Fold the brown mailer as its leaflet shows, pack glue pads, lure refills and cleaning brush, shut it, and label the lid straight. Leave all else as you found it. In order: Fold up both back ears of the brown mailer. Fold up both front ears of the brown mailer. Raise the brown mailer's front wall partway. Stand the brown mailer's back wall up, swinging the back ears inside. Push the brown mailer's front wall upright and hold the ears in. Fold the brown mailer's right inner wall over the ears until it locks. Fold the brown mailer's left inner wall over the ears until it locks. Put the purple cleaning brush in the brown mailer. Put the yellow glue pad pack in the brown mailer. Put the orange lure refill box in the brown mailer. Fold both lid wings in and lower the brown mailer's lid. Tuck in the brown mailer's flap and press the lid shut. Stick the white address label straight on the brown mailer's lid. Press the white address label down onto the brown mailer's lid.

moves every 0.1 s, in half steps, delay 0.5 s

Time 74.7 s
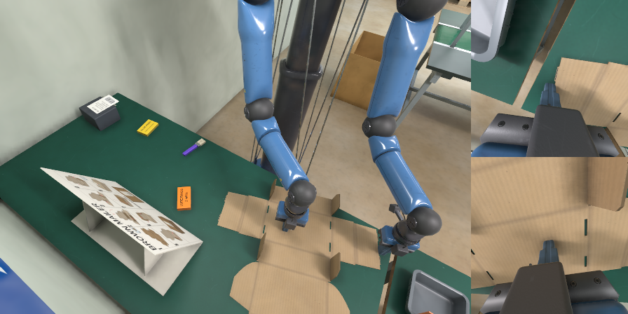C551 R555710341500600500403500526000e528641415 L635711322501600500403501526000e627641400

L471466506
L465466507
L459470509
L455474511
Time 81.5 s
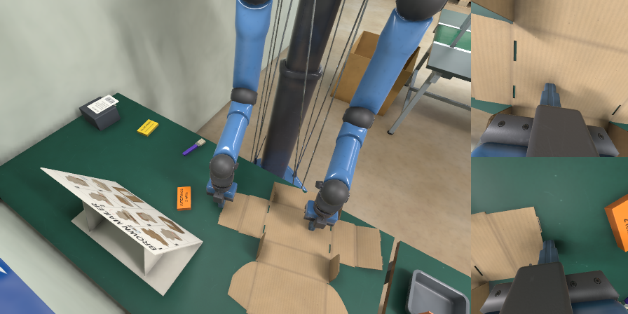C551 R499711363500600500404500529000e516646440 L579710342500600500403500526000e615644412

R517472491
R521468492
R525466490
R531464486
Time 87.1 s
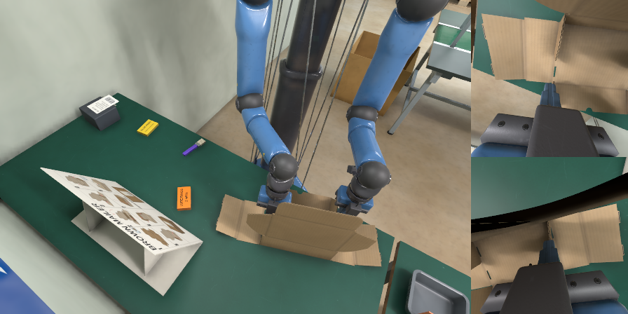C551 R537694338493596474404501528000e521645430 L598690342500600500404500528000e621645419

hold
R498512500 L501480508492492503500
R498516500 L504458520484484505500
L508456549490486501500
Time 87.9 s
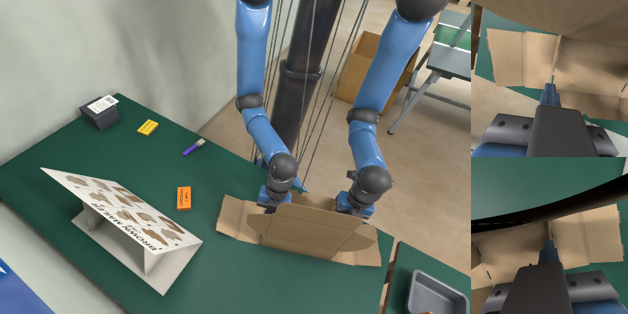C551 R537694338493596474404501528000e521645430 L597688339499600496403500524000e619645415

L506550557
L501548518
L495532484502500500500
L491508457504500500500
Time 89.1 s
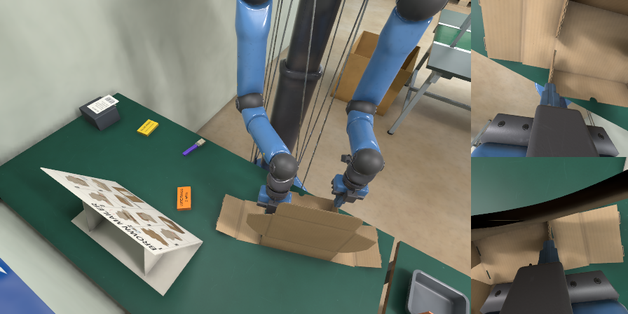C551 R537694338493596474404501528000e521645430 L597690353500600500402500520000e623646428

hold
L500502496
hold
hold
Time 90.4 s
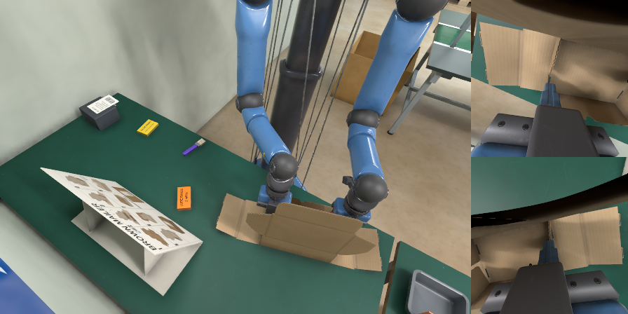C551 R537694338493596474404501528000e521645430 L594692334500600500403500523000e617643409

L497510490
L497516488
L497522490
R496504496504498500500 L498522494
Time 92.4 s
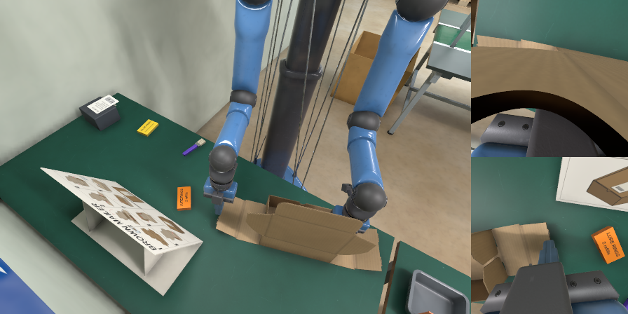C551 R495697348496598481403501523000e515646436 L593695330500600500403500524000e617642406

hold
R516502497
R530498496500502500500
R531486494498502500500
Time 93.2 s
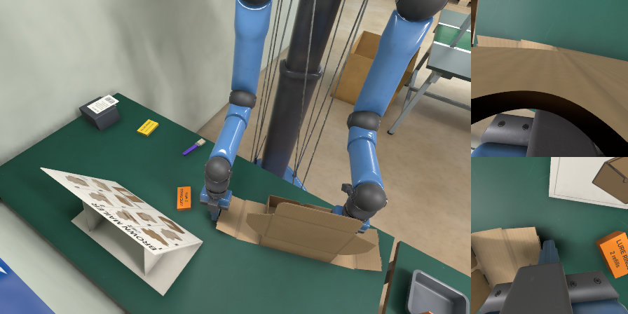C551 R495707348495598483403500524000e515646436 L593695330500600500403500524000e616642406

R527432490488500501536
R531438490486498499500
R537448487484498495521
R547462484483496491500
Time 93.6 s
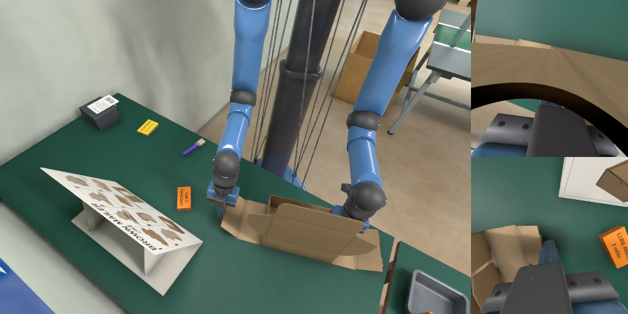C551 R499700347495598480403500524005e516646437 L593695330500600500403500524000e616642406

R556474480483494489500
R568484477483492487500
R576490474483492487500
R578504474485492487500
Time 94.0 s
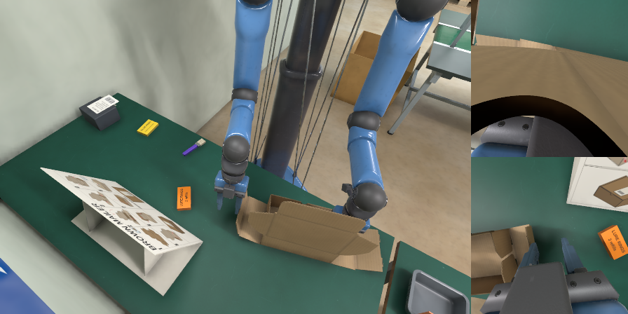C551 R506686345495595470403502524055e517646440 L593695330500600500403500524000e617642406

R574516476487492487500
R563528485489494489500
R551536492491494491500
R530540496490494493500
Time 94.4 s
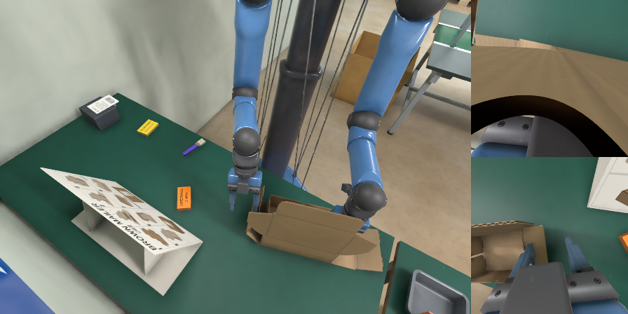C551 R519680342504590458403513518062e517646443 L593695330500600500403500524000e617642406

R512540499490494495500
R502526500
hold
R498506500500500500500
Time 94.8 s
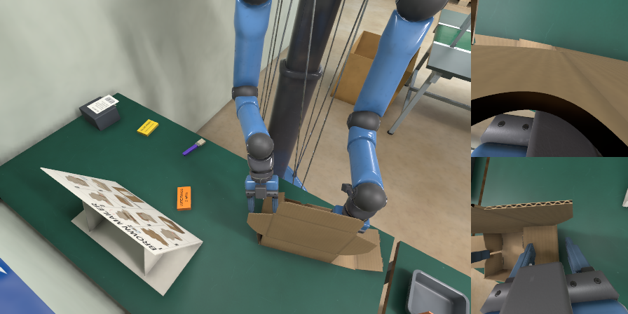C551 R534684338514585449403523512062e517646445 L593695330500600500403500524000e617642406

R498504500500500500460
hold
hold
hold
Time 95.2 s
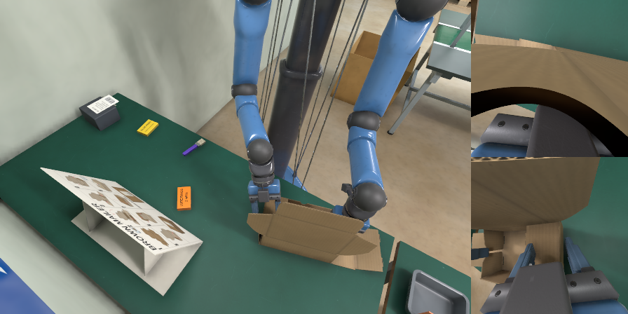C551 R537689338518581445404527508062e517646449 L593695330500600500403500524000e617642406

R500502496
hold
hold
hold
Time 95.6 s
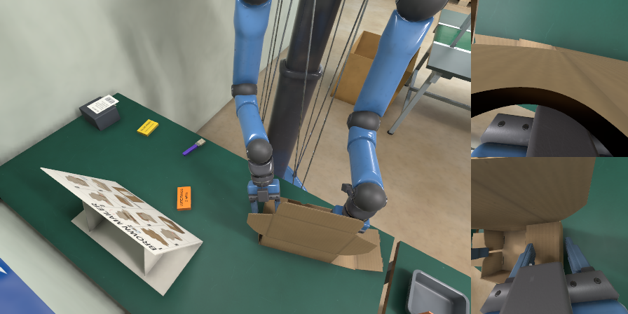C551 R537690338519581445404527508056e517646449 L593695330500600500403500524000e617642406

R502506496502500502500
R502516496503506512500
R502528496502514522500
R502534494502516526500
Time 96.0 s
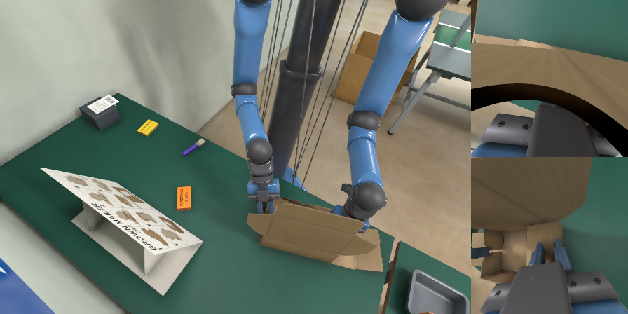C551 R536689338518581445404527508023e517646449 L593695330500600499403500524000e617642406

R502536496504516526500
R500536496504516526500
R496536498506516525500
R494540500507512517500
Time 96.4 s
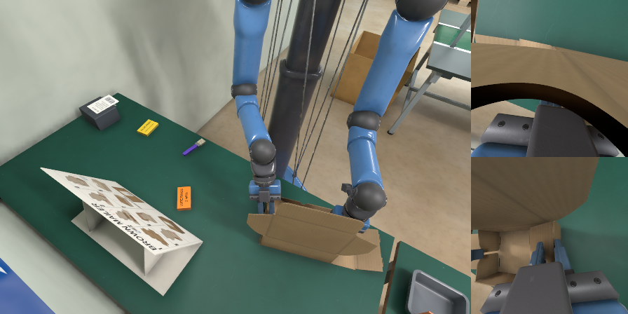C551 R536691338511583445403521511022e517646449 L593695330500600499403500524000e617642406

R490546499505508510500 L502514502
R484548503505506508500 L502506502
R476540504505506510503 L502496502
R474530504505508514500 L500496502
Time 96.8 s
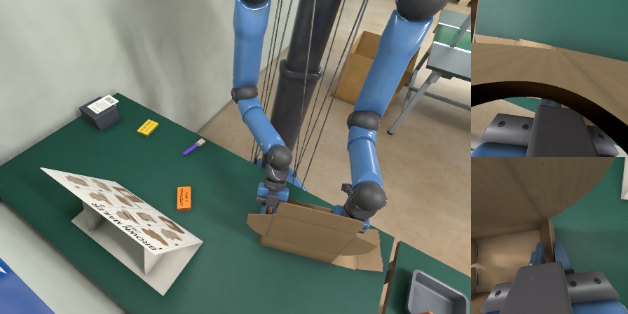C551 R537697338488583446403501523024e517646445 L593695330500600499403500524000e617642406

R477522506505512516500 L498496502
R485522507503510512500
R492526503
R494528504
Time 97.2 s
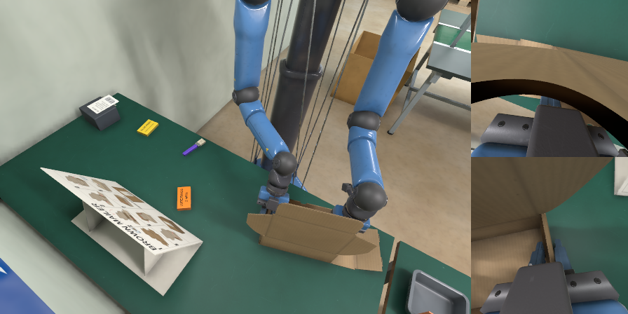C551 R535703338479584449404493528023e518646442 L593695330500600500403500524000e617642406

R494530502
hold
hold
hold
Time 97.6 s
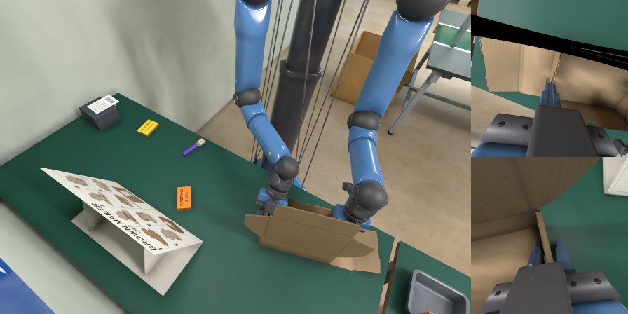C551 R532706339470583453407485534027e519646439 L593694331500600500403500524000e617642406

hold
hold
hold
hold
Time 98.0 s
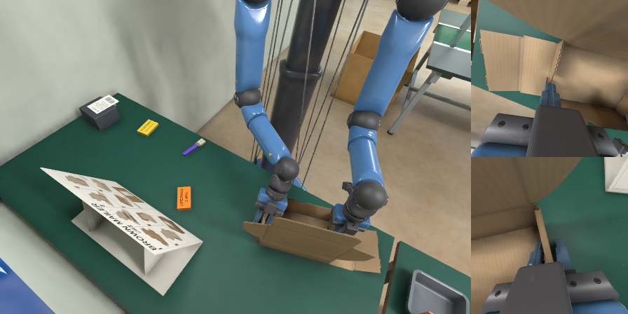C551 R532706339470584455407485533026e519646439 L593694331500600500403500524000e617642406

hold
hold
hold
hold
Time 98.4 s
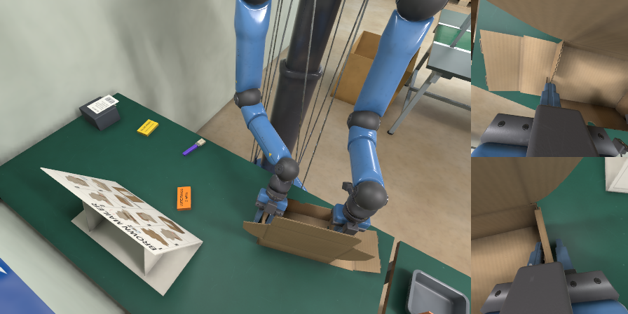C551 R532707339470584455407485533026e519646438 L593694331500600500403500524000e617642406

hold
hold
hold
R492528501494502504500
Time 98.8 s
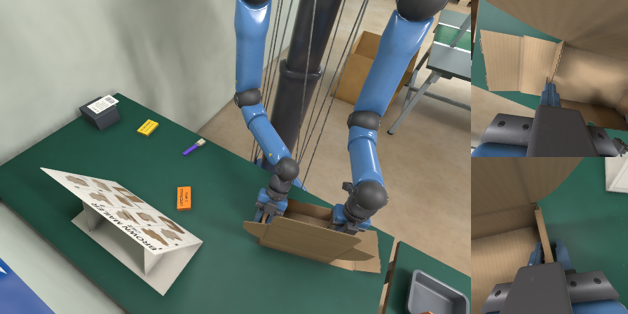C551 R532707339470584455407485533026e519646438 L593694331500600500403500524000e617642406

R494532502494504504500
R494532504
hold
R492530501
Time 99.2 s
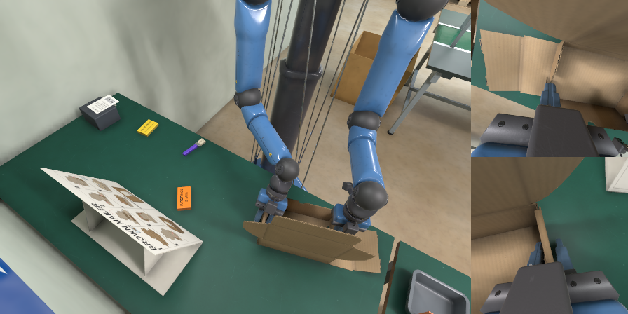C551 R532707339470584455407485533026e520646438 L593694331500600500403500524000e617642406

R492530501
hold
hold
hold
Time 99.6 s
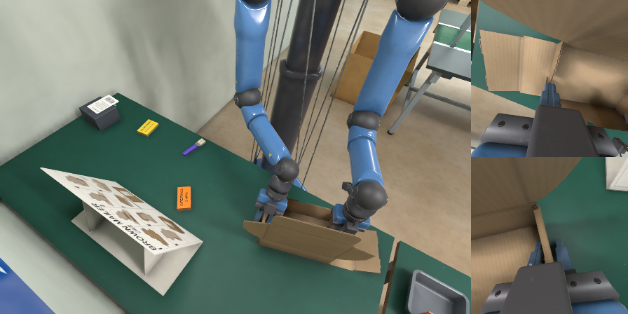C551 R532707339471585456407485534026e520646438 L593694331500600500403500524000e617642406

R492532501
R492536501
hold
hold
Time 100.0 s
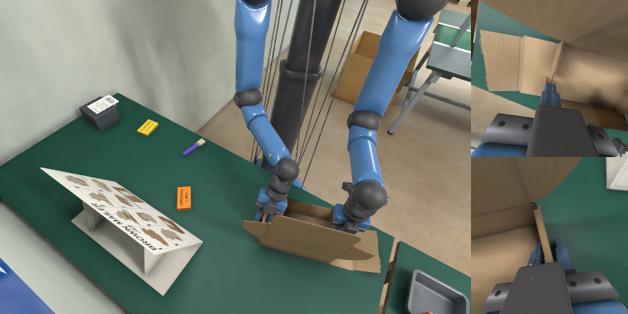C551 R532707339471585456407485534026e520646438 L593694331500600500403500524000e617642406

hold
R490518499 L499502492
R488502497491504509500 L497502488
R486504497491504511500
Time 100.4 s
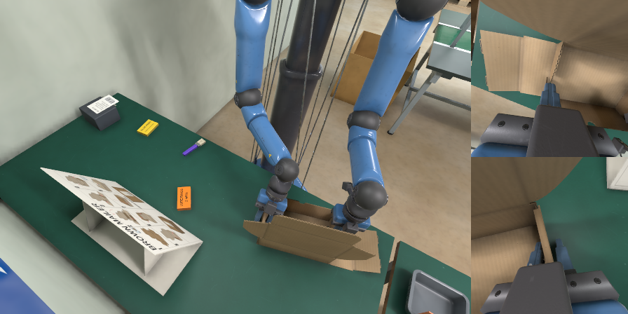C551 R532707339471585456407486534026e520646438 L593694331500600500403500524000e617642406

R486510499491504511500 L498500496
R488518501495504510500
R488524503497504508500
R490526503495504508500
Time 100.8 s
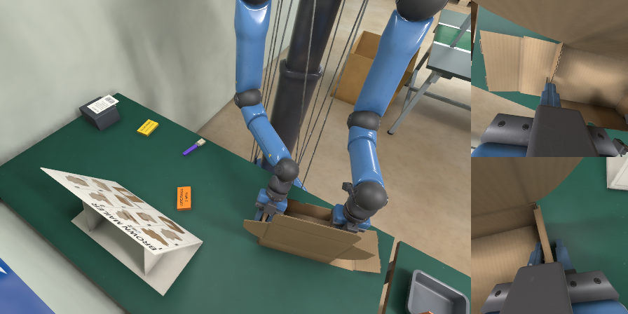C551 R532707340470585457407485534026e520646438 L593694330500600500403500524000e616642406

hold
hold
hold
hold
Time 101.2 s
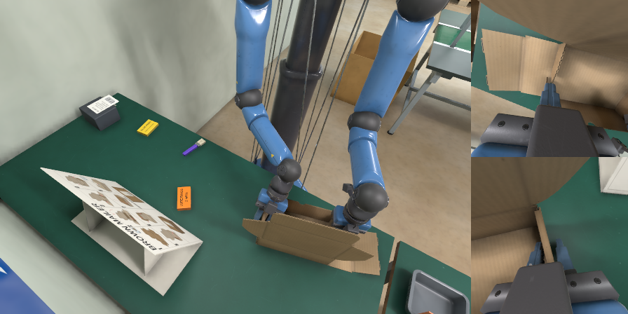C551 R531707339466583456409481536027e520646437 L593694329500600500403500524000e616642405

L496502494500506500500
L493502491500510500500
L493506491
R490522503 L495510492
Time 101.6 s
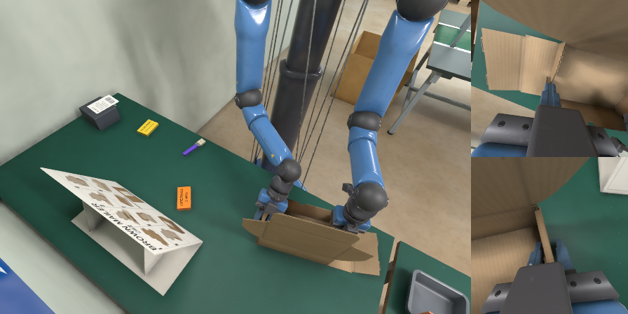C551 R531707339465583456409481536027e520646437 L593694329500600500403500524000e616642405

R490514503496502502500
R494502502494500496500
R500496500491496489500
R506492494489490485500
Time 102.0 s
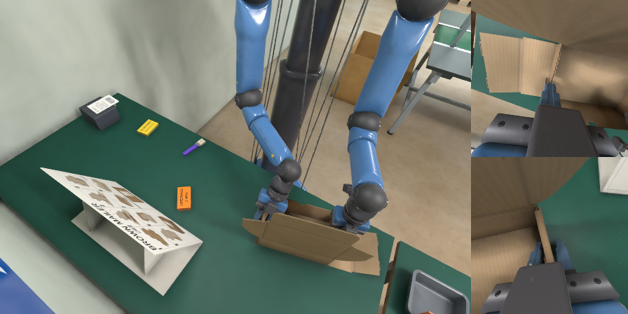C551 R531707339465583456409481536027e520646437 L592694329500600500404500528000e616642404

R511490493491488483500 L500506500
R513488493491488485500
R510492495495492492500
R504498498498498496500
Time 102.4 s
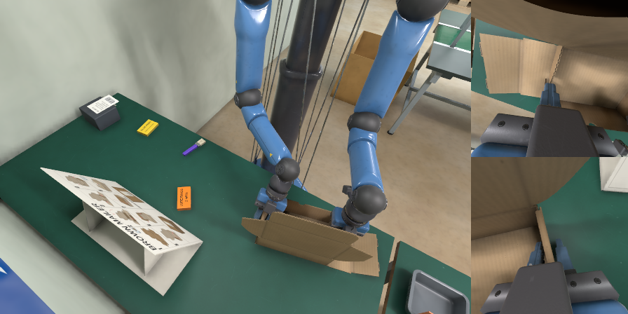C551 R531706339469584455408485536026e520646438 L592695328500600500404500528000e616642404

hold
hold
hold
hold
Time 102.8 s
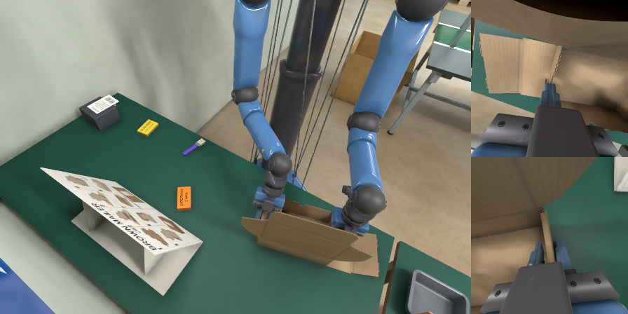C551 R533704339482584449404498529026e517646443 L591695328500600500404500528000e616642404

R500502500
R500502502
R500502502
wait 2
L496494500500502500500
L492484499
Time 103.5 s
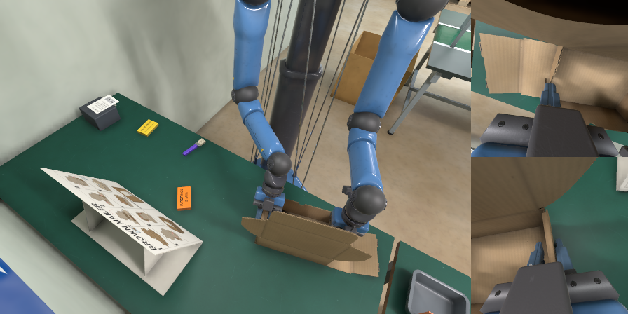C551 R533704339483584448404499529026e517646444 L592695328500600500404500528000e616641404

L494470498494500504500
L506464494486500505500
L543470483488500503500
L579482470492500501500
L593494461494500502500
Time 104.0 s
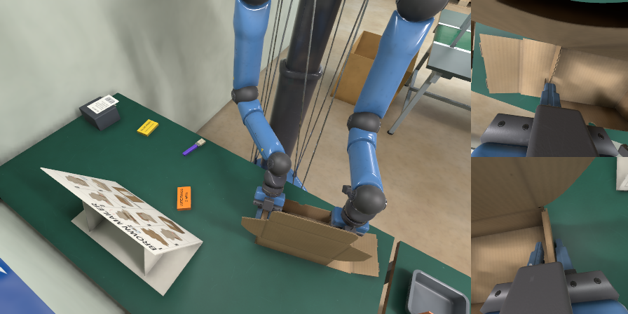C551 R533704339483584448404499529026e517646444 L591693328500600500404500529000e615641403

L594504457496500502500
L590514457496500502500
L586524457494500502500
L579540460494500500500
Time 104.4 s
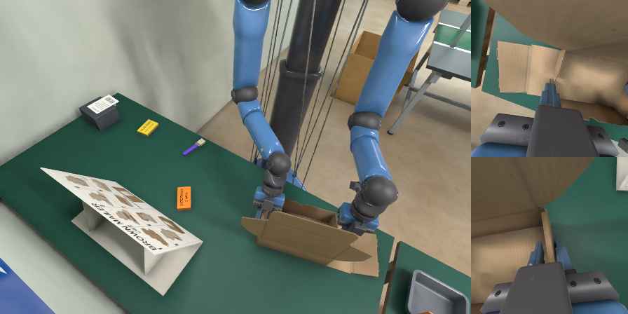C551 R533704339484584448404499529026e517646444 L599687324498600492404500529000e618642405

L569556465494500500500
L546578476494500502500
L523586484494500502500
L509556493
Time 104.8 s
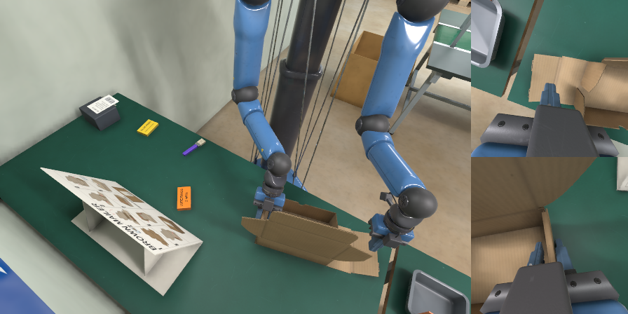C551 R533704339483584448404499529026e517646444 L619690315496599488404499529000e624641401

hold
hold
L498500502
R500496500
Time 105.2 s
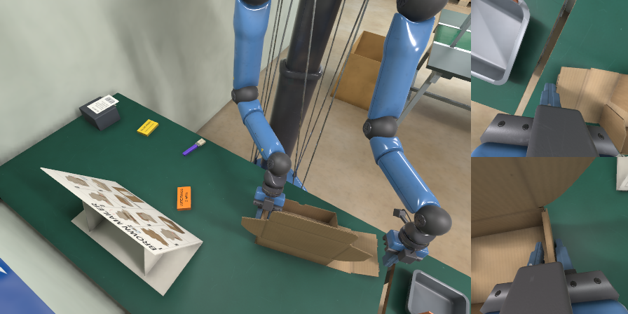C551 R533704339483584448404499529026e517646444 L630703309495599485404499529000e627640398

R498482500
R494464500
R499452508506500496500
R507446519514500495500
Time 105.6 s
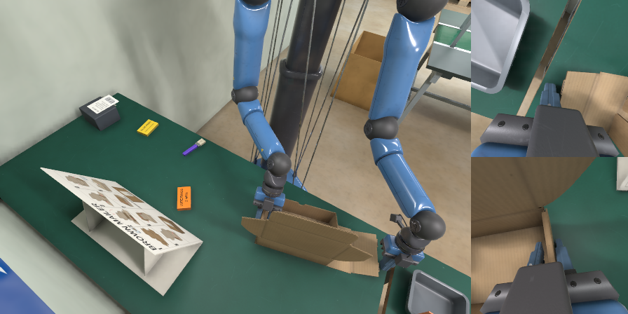C551 R533704339483584448404499529026e517646444 L631708309495599484404500529000e627640397

R510444523517500493500
R517450519517500493474
R538478501521500494500
R559510485523500494500
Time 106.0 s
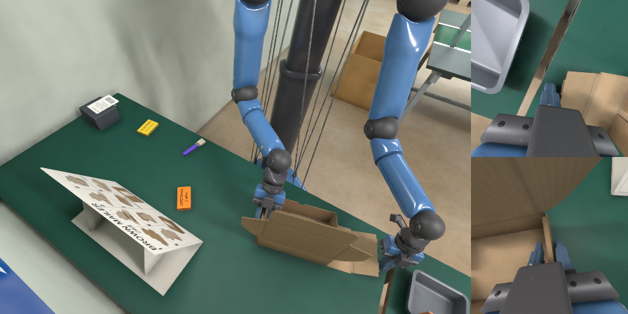C551 R533699339484584449404499529026e517646445 L631708308495599484404500529000e627640397

R560542481523500494500
R545564485523500492500
R527574492521500492500
R514574497519500493500
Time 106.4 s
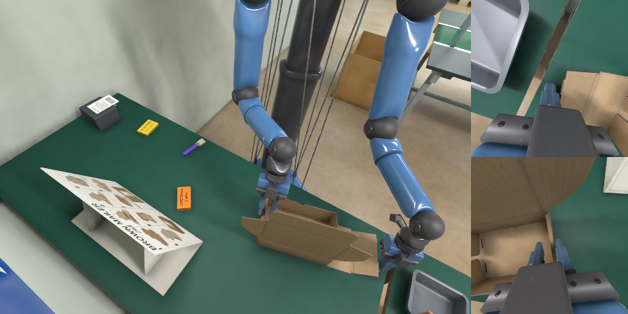C551 R536688343488591460404500529026e518646443 L631708309495599484404500529000e627640397

R506560500512500495500
R502540500
R500526500
R500522500
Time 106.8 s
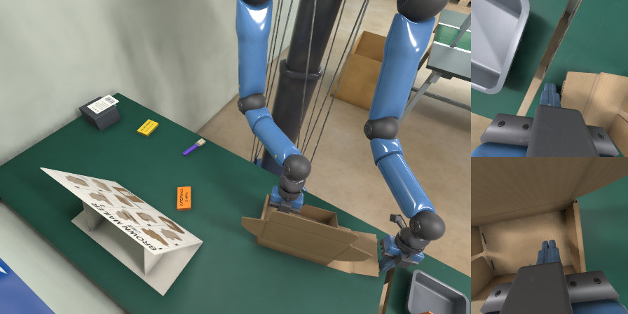C551 R547699339493597476404500529000e523645429 L631708308495599484404500529000e627640397

hold
hold
hold
L486502501
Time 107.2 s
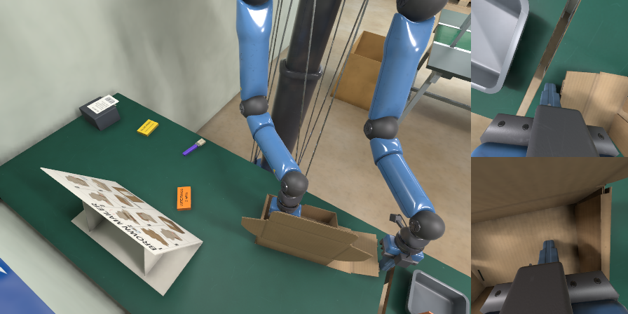C551 R548710339495599484404500529000e525644423 L630708309495599484404500529000e627639397

L473498506
L471486506498500500500
R500524500 L472472504496500502512
L471462506496500504500
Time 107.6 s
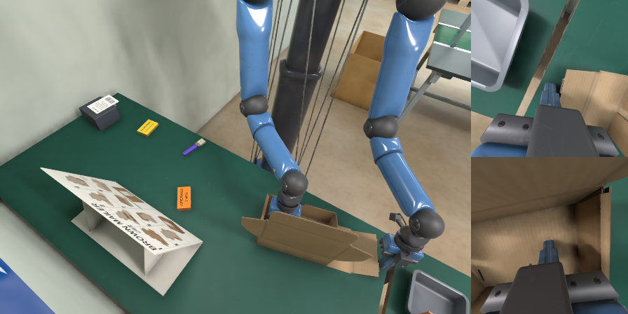C551 R548710339495599484404500529000e525643423 L630708309495599484404500529000e627639397

L471452506494502504530
L474442504492502503500
L474434504490500505540
L469440506489502509539
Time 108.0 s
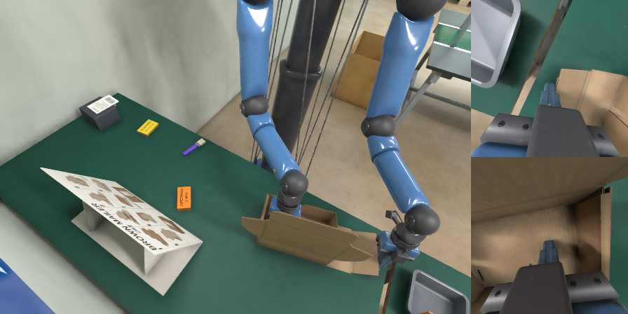C551 R548710339495599484404500529000e525643423 L627704310496598482404501528000e626640399

L461450507489504513539
L453462508491504515500
L443474510492506519500
L433486513492508521500
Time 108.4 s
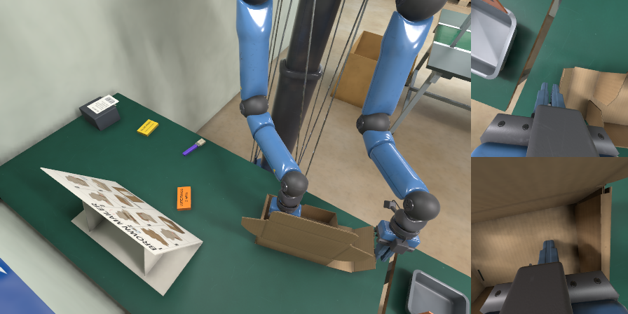C551 R548710339495599484404500529000e525644423 L620690312493596475404500529024e624643406

L425494516492508521500
L421506516494508520500
L425518516497508518500
L440528517497506516500
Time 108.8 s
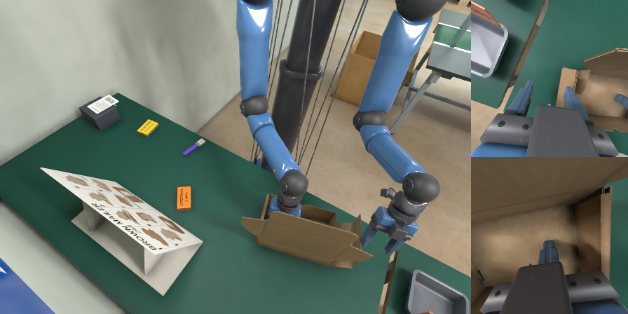C551 R548710339495599484404500529000e525643423 L612682315483593468405494531062e624644410

L457538517497504512500
L475542510495504510500
L490540503495506510500
L500528498
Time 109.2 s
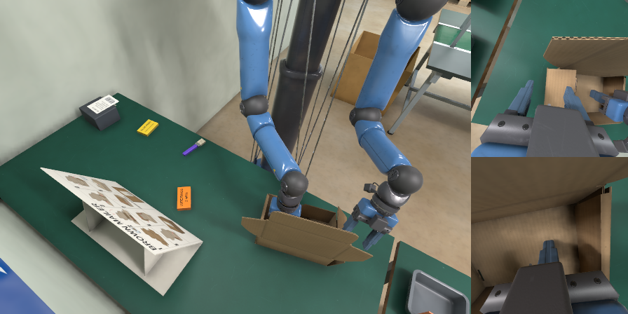C551 R548710339495599484404500529000e525643423 L593681319466587464410480538062e623645417

L504514496
hold
L502504496500500500460
hold
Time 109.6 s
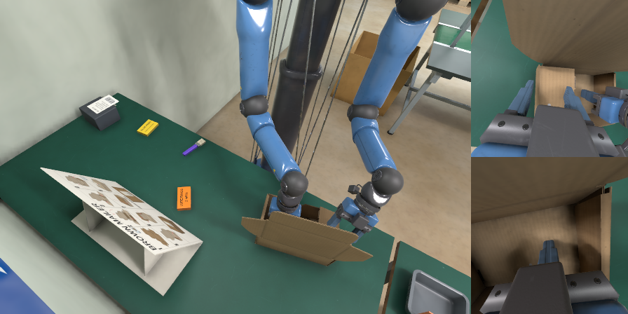C551 R548710339495599484404500529000e525643423 L586688322458583462413474541063e623646422

hold
hold
hold
hold
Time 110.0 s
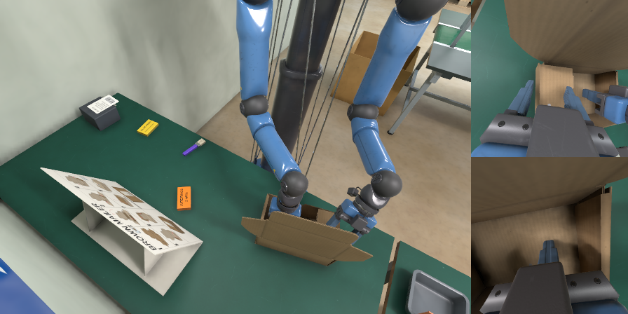C551 R548710339495599484404500529000e525643423 L587690322456581462414473542063e623646423

hold
L498504496
L498506496500500498500
L498516496495494488500
